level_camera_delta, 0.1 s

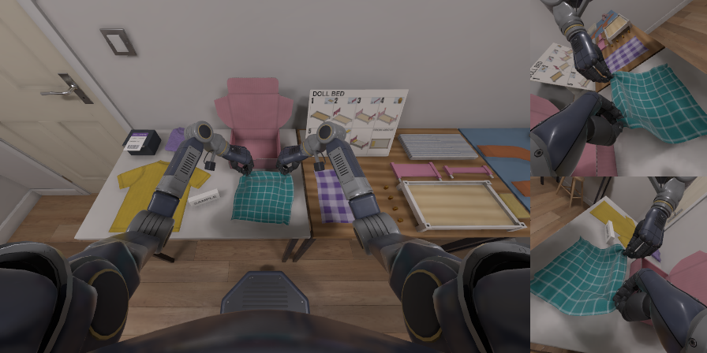R 87 599 420, 0 100 0, -99 0 15, 0, tips 12 50 120, 18 56 125, 3 57 125, -13 52 122, -28 53 109. L -88 599 420, 0 100 0, -99 0 -13, 0, tips 15 -50 119, 21 -61 126, 4 -55 124, -12 -52 122, -27 -54 109. Base. Head 0 56. Camera 1486, 0 83 56, 100 0 0

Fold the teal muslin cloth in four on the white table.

R501504505500500500500t508524486i502481491m502492496r500500500l500500500 L500504505500500500500t505479487i499522491m501507497r500500500l500500500 B500500500
